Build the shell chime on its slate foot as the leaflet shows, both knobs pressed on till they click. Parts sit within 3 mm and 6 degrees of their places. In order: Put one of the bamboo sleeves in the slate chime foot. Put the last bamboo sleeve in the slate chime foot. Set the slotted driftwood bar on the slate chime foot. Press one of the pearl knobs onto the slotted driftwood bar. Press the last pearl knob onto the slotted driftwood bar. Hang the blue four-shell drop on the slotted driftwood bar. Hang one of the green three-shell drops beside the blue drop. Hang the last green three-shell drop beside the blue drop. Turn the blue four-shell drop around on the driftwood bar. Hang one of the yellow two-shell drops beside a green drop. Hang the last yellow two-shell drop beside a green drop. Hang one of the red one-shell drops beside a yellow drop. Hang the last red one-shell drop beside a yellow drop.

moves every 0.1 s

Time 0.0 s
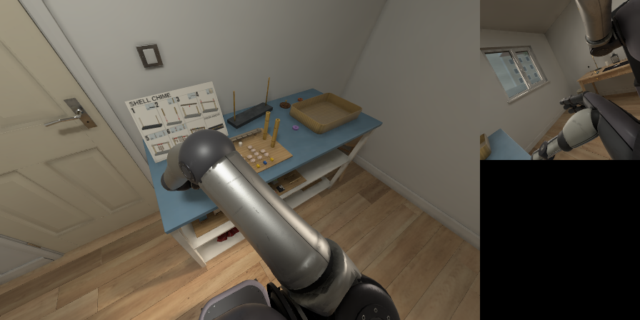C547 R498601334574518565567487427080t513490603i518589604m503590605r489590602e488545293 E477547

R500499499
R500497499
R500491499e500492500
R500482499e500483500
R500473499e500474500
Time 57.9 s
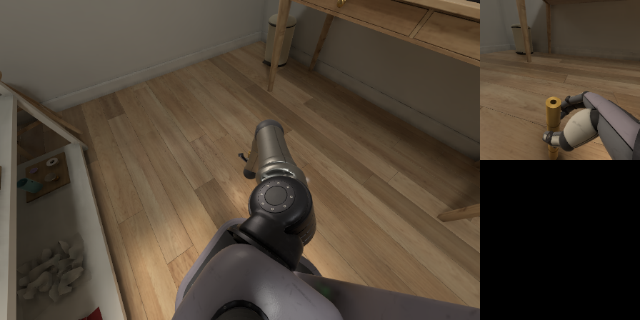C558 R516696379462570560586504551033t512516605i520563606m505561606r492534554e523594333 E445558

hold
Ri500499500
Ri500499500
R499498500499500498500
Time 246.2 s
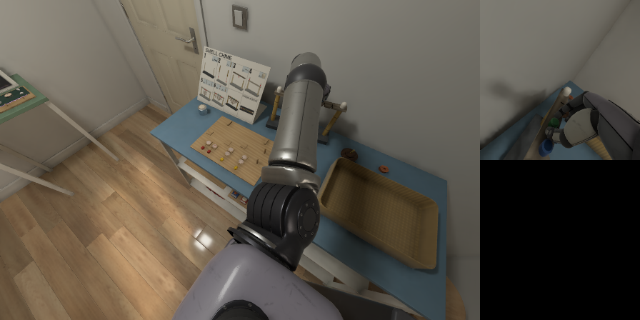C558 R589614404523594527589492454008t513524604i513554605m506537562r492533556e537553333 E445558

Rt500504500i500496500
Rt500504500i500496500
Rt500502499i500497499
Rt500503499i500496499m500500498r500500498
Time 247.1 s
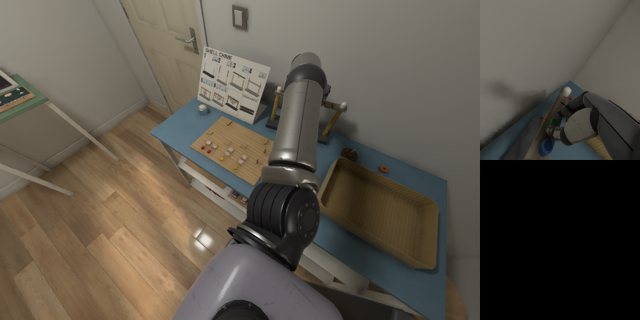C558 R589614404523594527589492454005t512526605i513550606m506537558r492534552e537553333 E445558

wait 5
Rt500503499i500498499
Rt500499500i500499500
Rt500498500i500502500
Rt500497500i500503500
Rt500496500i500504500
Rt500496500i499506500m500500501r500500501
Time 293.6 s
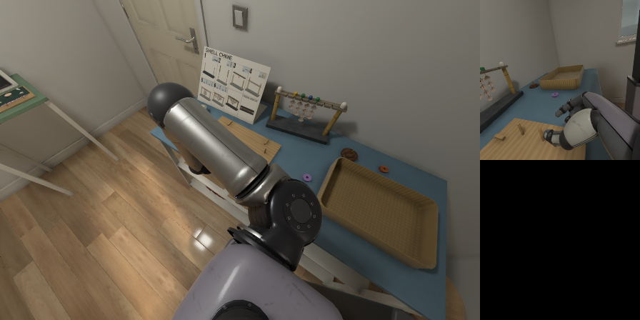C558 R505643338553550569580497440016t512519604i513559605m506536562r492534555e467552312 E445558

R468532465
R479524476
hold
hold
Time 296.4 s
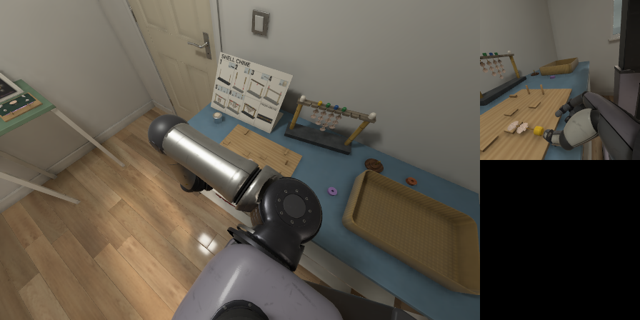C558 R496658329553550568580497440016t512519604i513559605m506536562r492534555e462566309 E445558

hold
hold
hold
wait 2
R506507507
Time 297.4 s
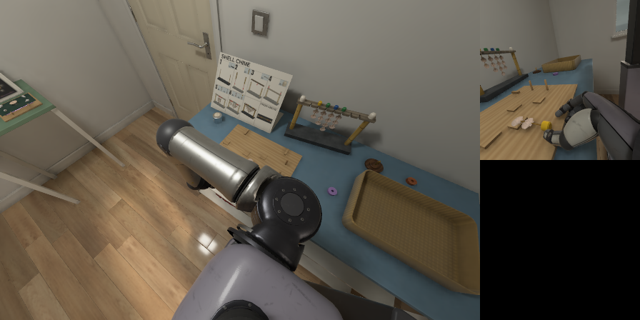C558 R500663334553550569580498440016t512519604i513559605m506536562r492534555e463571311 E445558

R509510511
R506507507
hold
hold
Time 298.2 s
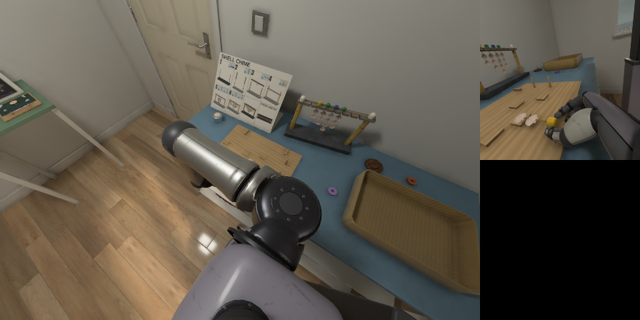C558 R502666337553550569580498440008t513524605i513555606m506536562r492534555e465574312 E445558

Rt499504500i500495500
Rt499504500i500494500
Rt499501500i500497500
Rt500505498i501495498r500500499
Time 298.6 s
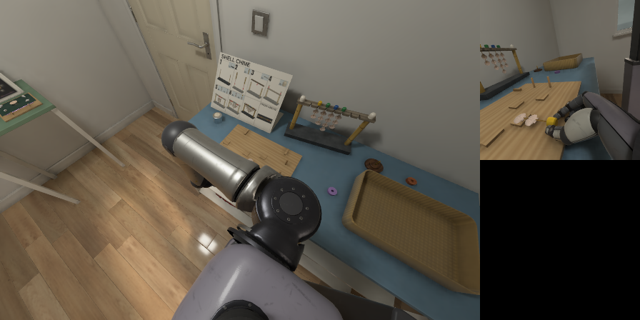C558 R502666337553550569580498440005t513526605i513552606m506536562r492534555e465574312 E445558

Rm500500498r500500498
Rt500507498i501494498
Rm500500497r500500498
hold
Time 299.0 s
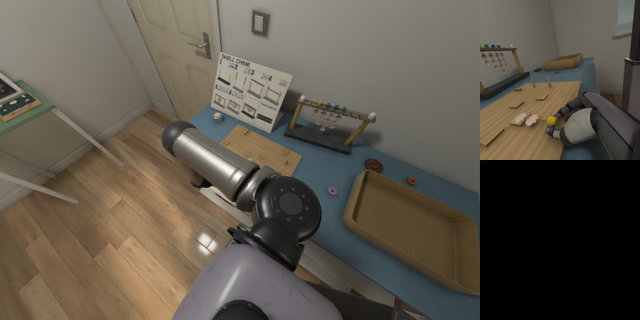C558 R502666337553550569580498440004t513527604i513551605m506536559r492534553e465574312 E445558

Rt500506499m500500498r500500498
hold
hold
R500491499
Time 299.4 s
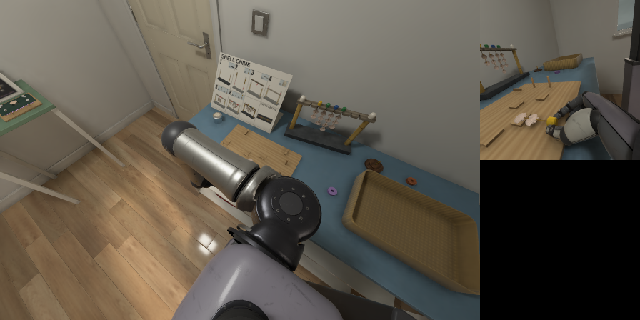C558 R502666337553550569580498440004t513527605i513551605m506536558r492534551e465574312 E445558

R500483499
R500475499
R500471499
R500464499
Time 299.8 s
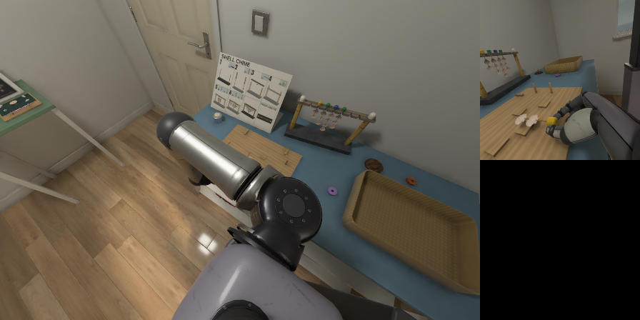C558 R502658337552550569580498441004t513527605i513551605m506536558r492534551e465568312 E445558

R500459499
R500467499
hold
hold
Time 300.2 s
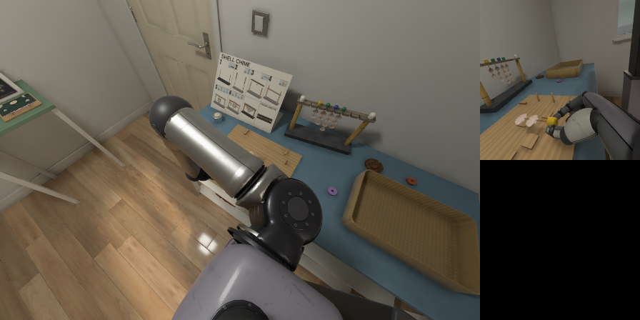C558 R502648337552550569580498441004t513527605i513551605m506536558r492534551e466557312 E445558

hold
hold
B500500499
B500504489
B500509472
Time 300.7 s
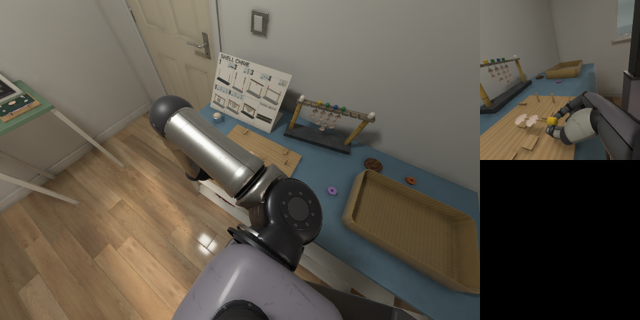C558 R502648337553550569580498440004t513527605i513551605m506536558r492534551e466557312 E445558

B500514456
B501516449
B501515453
B500510468
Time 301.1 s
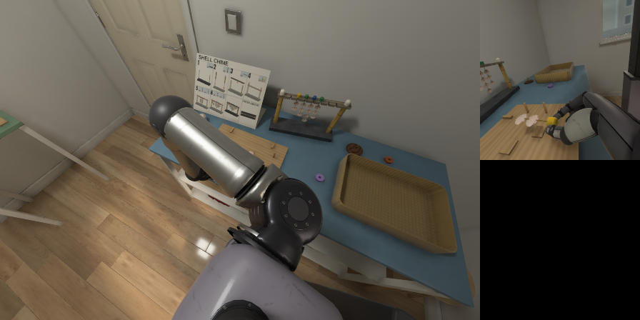C558 R502648337553549569580498440004t513527605i513551605m506536558r492534551e466557313 E445558

hold
hold
hold
hold
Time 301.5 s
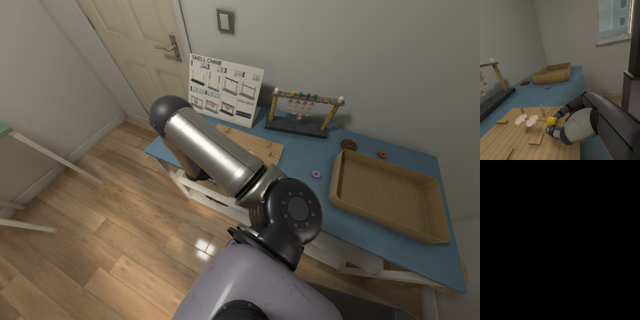C558 R502648337553550569580498440004t513527605i513551605m506536558r492534551e466557312 E445558

hold
R500476498t502506499r499501500
R500453499
R500434499
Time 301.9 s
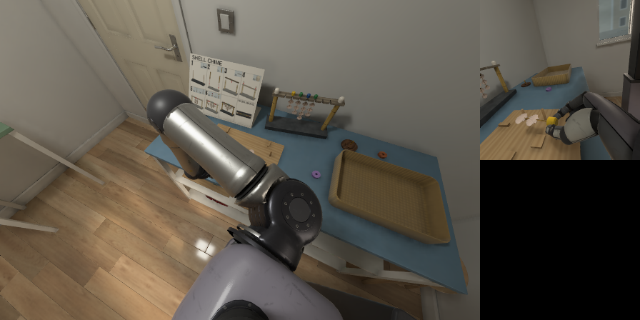C558 R502642337552550569580498441004t514527605i513551605m506536558r491535551e467551311 E445558

R501428498
R501427498
R501427499
R500427499
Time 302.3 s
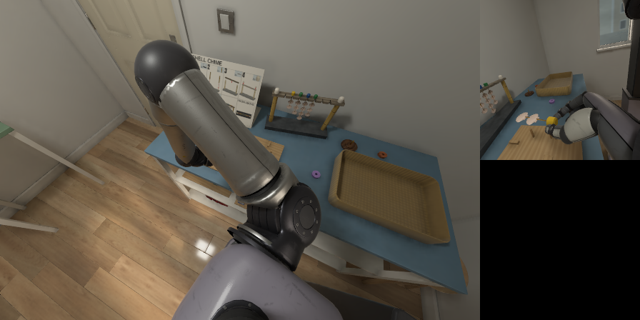C558 R502619337552550569581498441004t514527605i513551605m506536558r491535551e476530306 E445558

R500427499
R500427498e537453467
R500431498
R500450498t500506498
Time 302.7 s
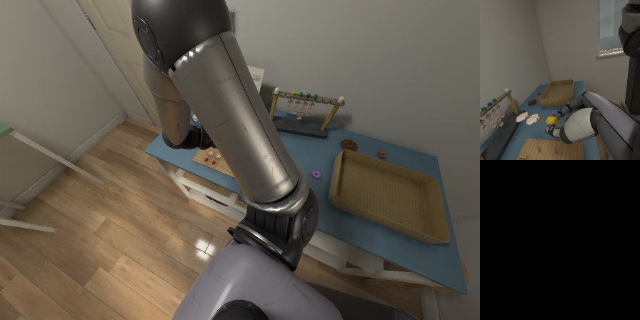C558 R502595337552550569581498441004t514527605i513551605m506536558r491535551e488513296 E445558

R500472499
hold
hold
hold
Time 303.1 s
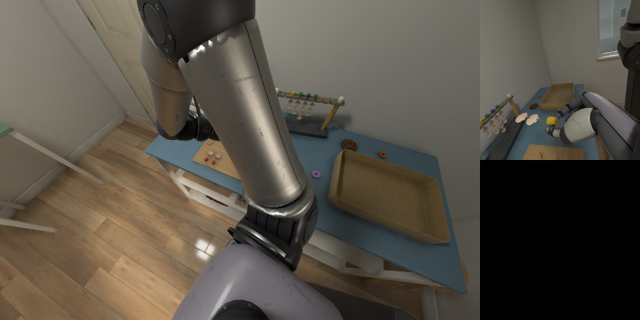C558 R502588337552550569580498441004t514527605i513551605m506536558r491535551e492510293 E445558

hold
R500500499
R502502502499501500500
R505506509498502502500e497503504
R510512517496503503500e495505507
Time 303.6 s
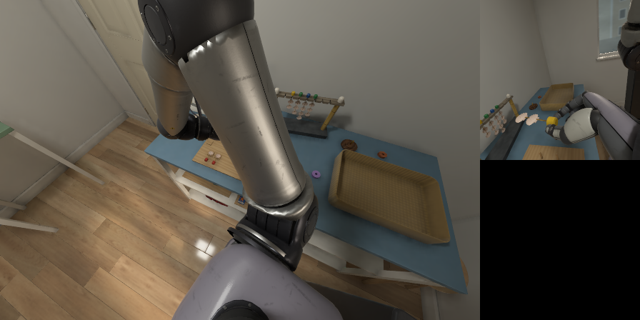C558 R503589338553550568580498440004t514527605i513551605m506536558r491535551e492510294 E445558

R516517527493504505500e493508511
R524522536491503506500e494511516
R534525546489502508500e496513521
R545526554487499510500e499515525
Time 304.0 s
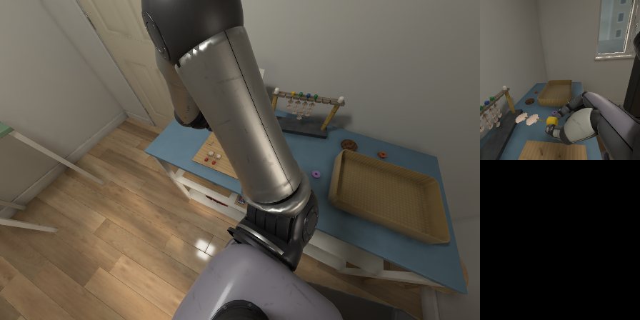C558 R510596349552560561577497437004t514527605i513551605m506536558r491535551e490514299 E445558

R557525559485496511500e505516529
R571522560484493512500t499506499e512516532
R584517558483489511500e521516534
R593511552484486510500e530515533
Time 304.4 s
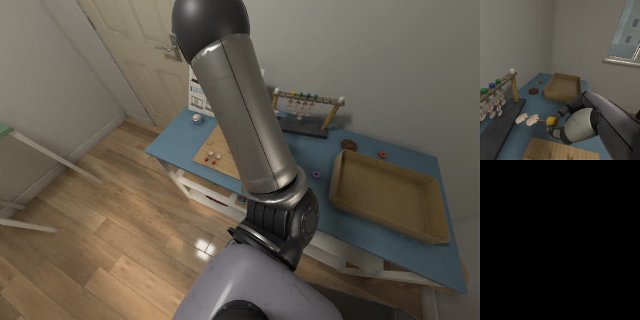C558 R531605368540577550581496442004t513527605i513551605m506536558r491535551e493519309 E445558

R597505542484485509500e538513531
R596500532486484508500e543510526
R592496522487484506500e547507521
R584493514489485505500e547506515
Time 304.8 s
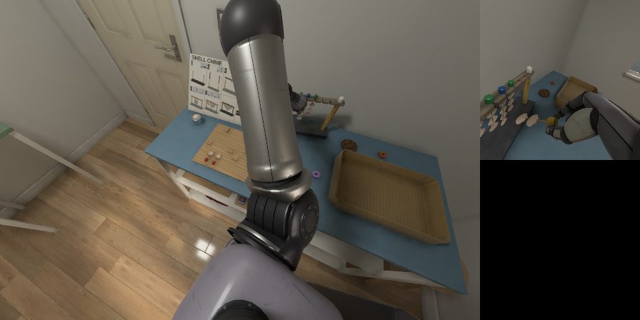C558 R562607380524588541590496457004t513527605i513551605m506536558r491535551e506523318 E445558

R574491507490486503500e545505510
R563491503492488502500e540504505
R551492500493490501500e535503503
R539493499495492501500e528502501
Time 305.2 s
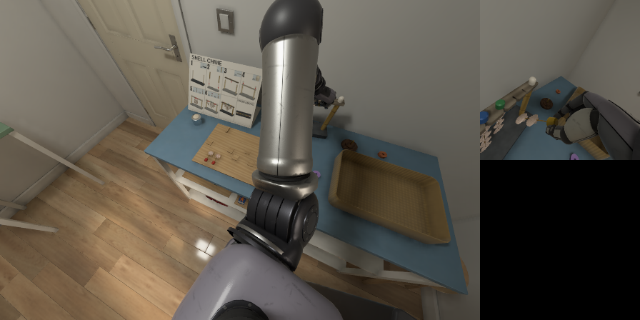C558 R584604382515593534595495471004t513527605i513551605m506536558r491535551e520524321 E445558

R526494498e519502501
R514496499498497500500e510502500
hold
hold
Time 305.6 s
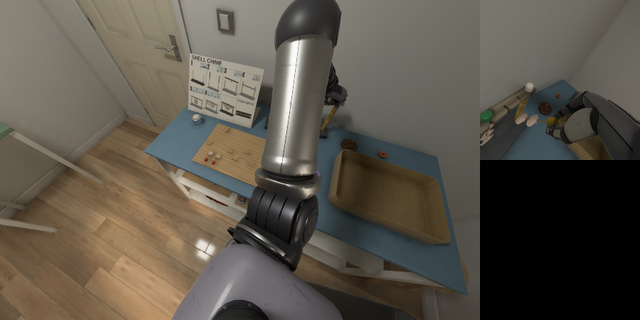C558 R590603382513594532597495475004t513527605i513551605m506536558r491535551e525524321 E445558

Rt502507498i501495499
hold
hold
R500503502501502504500
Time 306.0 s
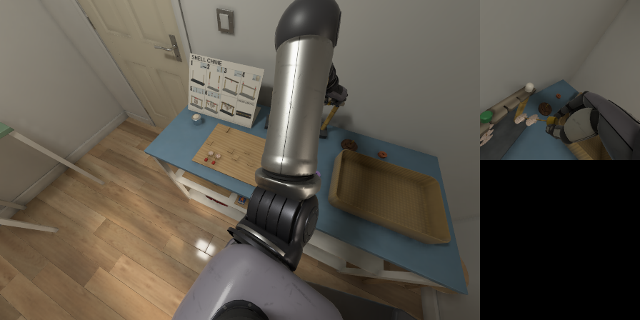C558 R591603382513594532597495475004t514528605i513552606m506536558r491535551e525524321 E445558

R502506506501504507500
R504512513501505507500
R505517519
R505521523500502502500
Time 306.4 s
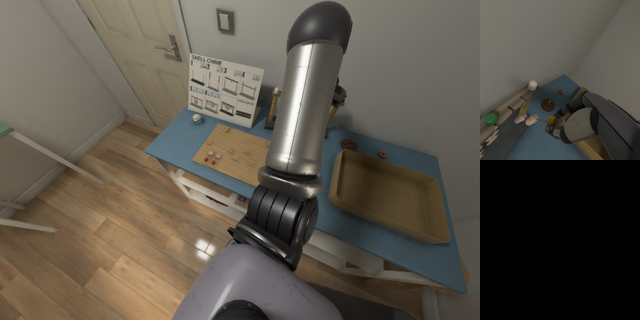C558 R592607386508594532596502471004t514528605i513552606m506536558r491535551e531527322 E445558

R505521524t500505498i501493498
R504517522
R504511519
R503505516
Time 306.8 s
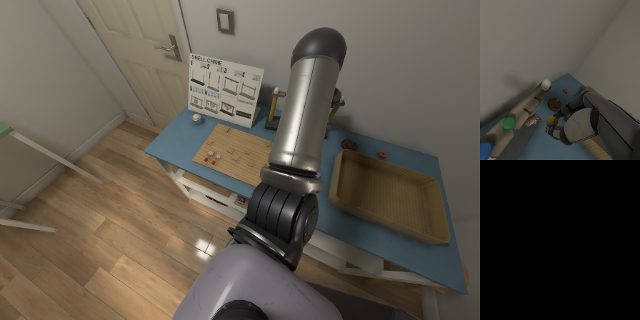C558 R593613394508595532595502470004t514527604i513552606m506536558r491535551e535536327 E445558

R503501515500499499500
R502499514
R503499514
R502499513500500499500
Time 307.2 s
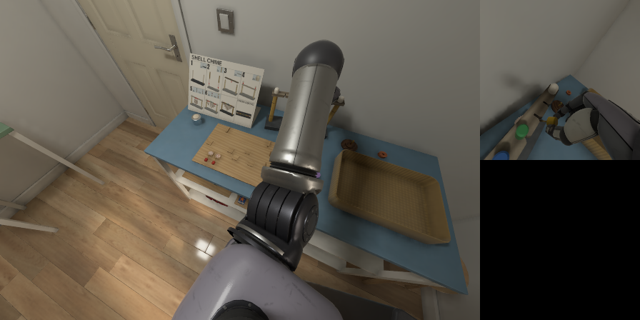C558 R595613399508595531596501471004t514527604i513551606m506536558r491535551e538541329 E445558

R502499513500500498500
R502499512
R502499512500499498500
R502499511500499498500
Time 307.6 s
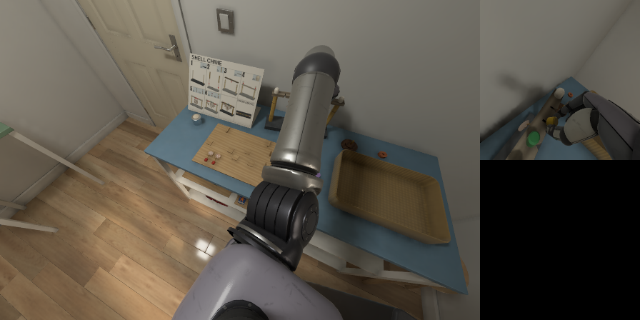C558 R596614403510595531596499471004t513527604i513551606m506536558r491535551e540547330 E445558

R502499510500499498500
R501500508500499498500
R501502505
hold
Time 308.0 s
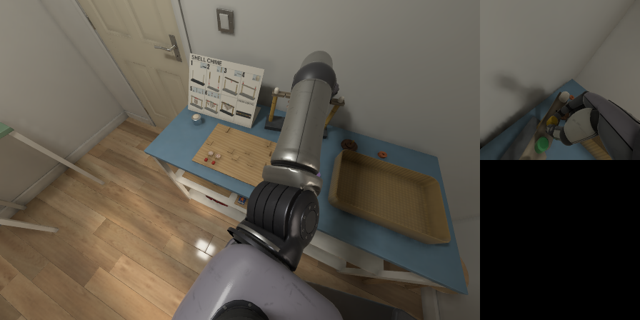C558 R596614407511594531596497472004t513527604i513551606m506536558r491535551e540552332 E445558

hold
hold
hold
hold
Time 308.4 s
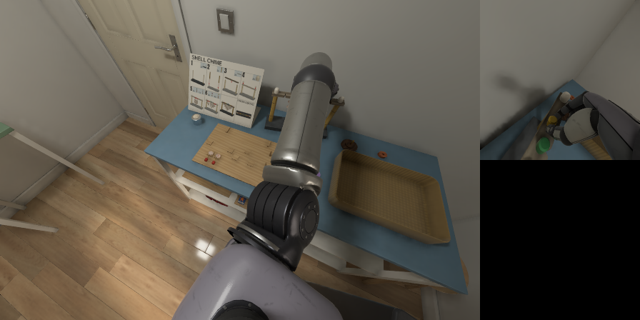C558 R597614407512594531596497472004t513527604i513551606m506536558r491535551e541552332 E445558

hold
hold
Rt501503499i500497499
Rt500499500i500499500
Rt500498500i500502500
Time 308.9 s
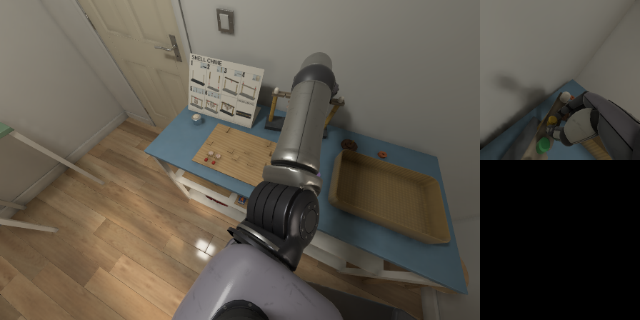C558 R597614407512594531596497472005t513526604i513551606m506536558r491535551e541552332 E445558

Rt500497500i500503500
Rt500497500i500504500
Rt500497500i500504500
Rt500499500m500500502r500499502
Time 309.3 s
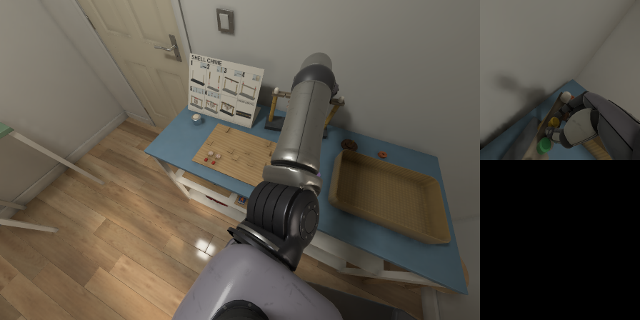C558 R597614407512594531596497472010t513523604i513556606m506536558r491535551e541553332 E445558

Rt500499500r500499503
R498494497i499501500
R497485495m500500502r500500502
R495481488502500499500
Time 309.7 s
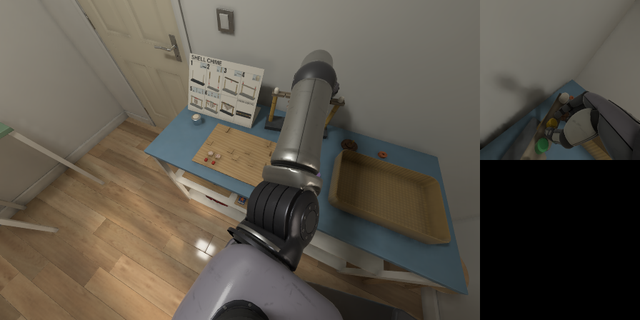C558 R596612406512594531596497472011t513522604i513557606m506536560r491534554e540551331 E445558

R492484476506500498500m499500502
R490490463511500497500r501500501
R488495451515500496500
R488498447516500496500r500500501
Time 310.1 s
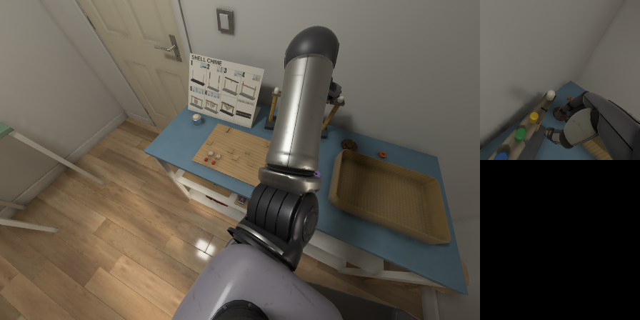C558 R593609396515589543596497473011t513522604i513557606m505536562r492534555e532535327 E445558

R491500459511501497500
hold
R498501491
hold
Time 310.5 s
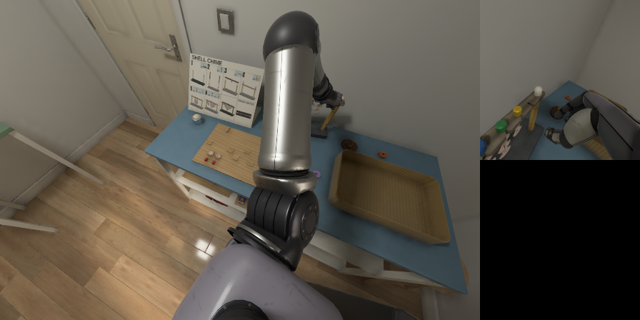C558 R592609388517585549596497472011t513522604i513557606m505536562r491534556e521530325 E445558

hold
hold
hold
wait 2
R498499500
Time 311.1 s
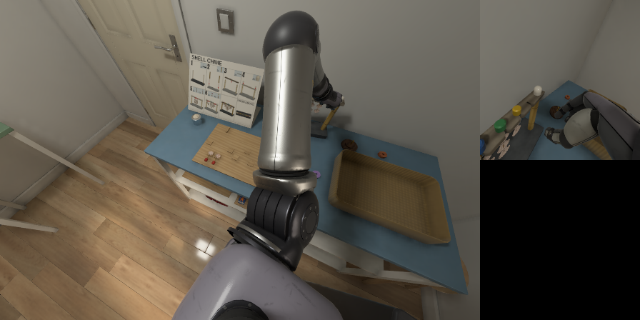C558 R592609388517586549596497472011t513522604i513557606m505536562r491534556e521530325 E445558

R491498503502501500500
R479496509504502500500
R462494516506504500500
R443493522508505500500e472500500
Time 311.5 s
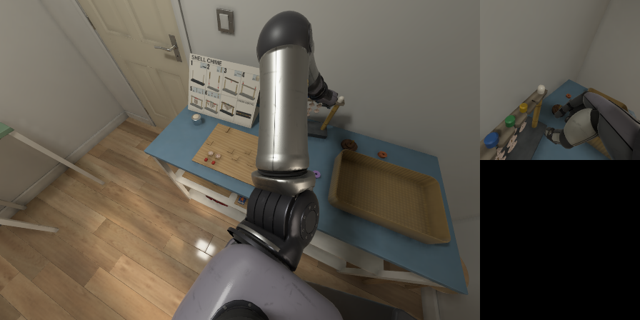C558 R586608391518584552595498470011t513522604i513557606m505536562r491534556e517530325 E445558

R423496525510507500500e462503499
R404502523512508499500e453507497
R388511516513508499500e444513495
R375522503513508498500e438519491
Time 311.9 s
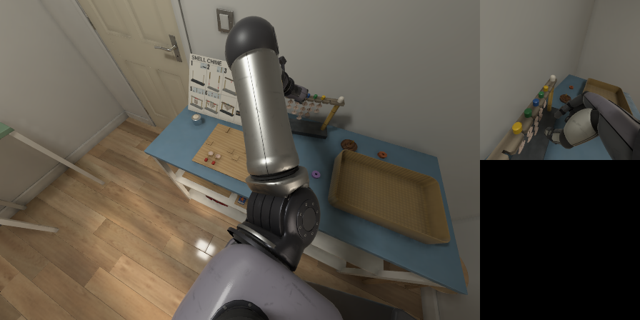C558 R558608399524576560592502462011t513522604i513557606m505536562r491534556e503532325 E445558

R367534486512507497500e435525487
R365547466512507496500e435532483
R370556446511506495500e436538478
R382562427510505494500e440542474
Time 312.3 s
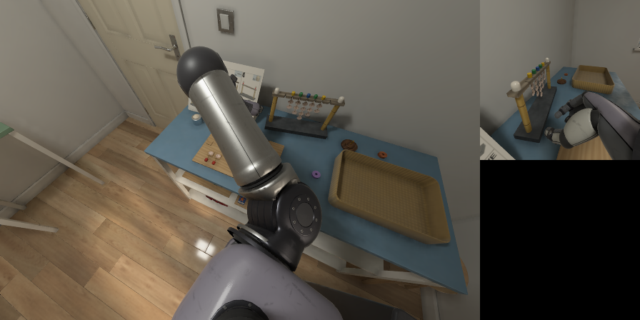C558 R514621392532566568589503455011t513522604i513557606m505536562r491534556e481541319 E445558

R397564412509503493500e446544470
R415560403508502493500e454543469
R433554400507500493500e462540468
R450544405506500494500e470535470
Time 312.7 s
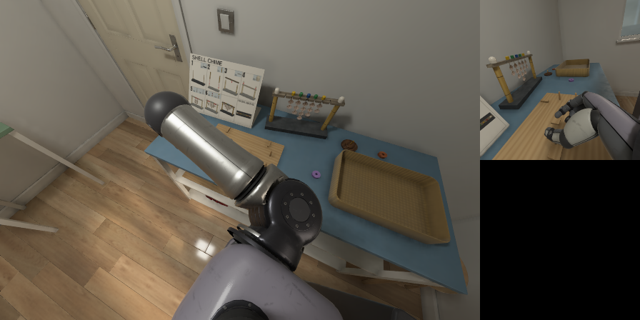C558 R483641363539556573588500453011t513522604i513557606m505536562r491534556e464555309 E445558

R465534417504499495500e477530474
R477524435503499496500e485523481
R487515456502499497500
R494507476
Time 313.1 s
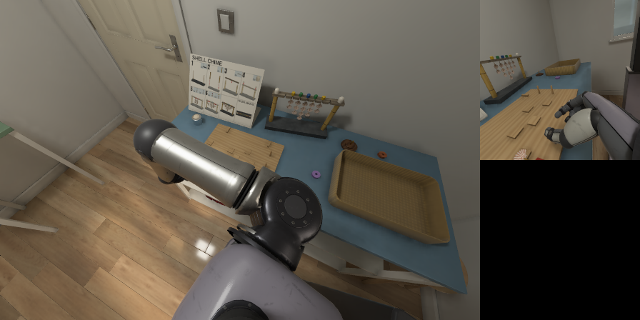C558 R473651339541550576589498454011t513522604i513557606m505536562r491534556e458564302 E445558

hold
hold
hold
R500500499
hold
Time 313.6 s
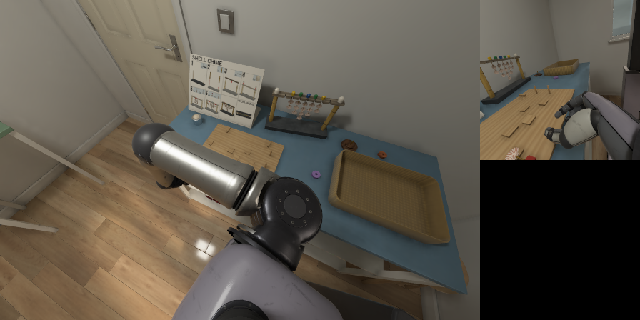C558 R473652337541550576589497454011t513522604i513557606m505536562r491534556e457565301 E445558

R500499499 B503501500
B513503500
B524506500
B529507500
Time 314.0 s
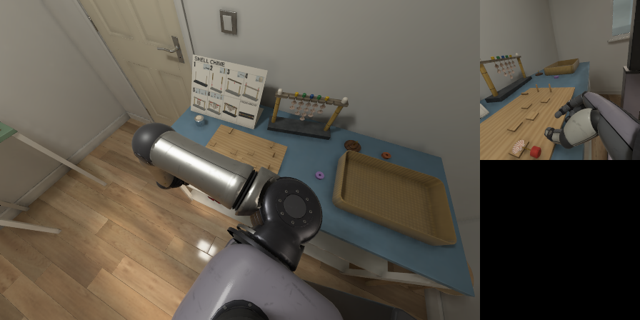C558 R472651337541550576589498454011t513522604i513557606m505536562r491534556e458565301 E445558

B522505500
hold
hold
hold
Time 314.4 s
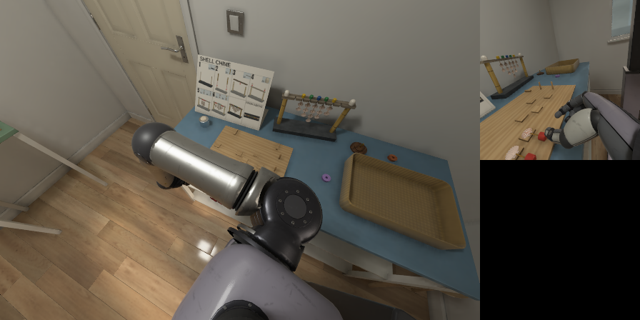C558 R473651337541550576589497454011t513522604i513557606m505536562r491534556e457564301 E445558

hold
hold
hold
hold
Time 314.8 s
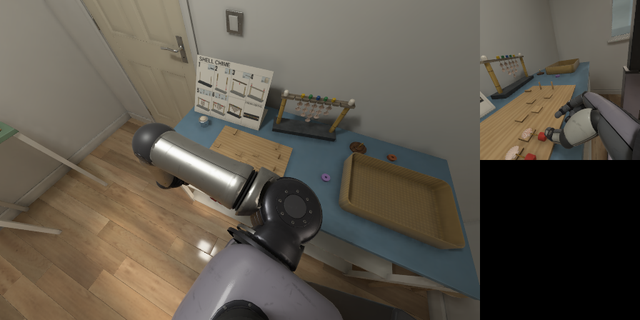C558 R473652337541550576589497454011t513522604i513557606m505536562r491534556e458565301 E445558

hold
hold
hold
hold
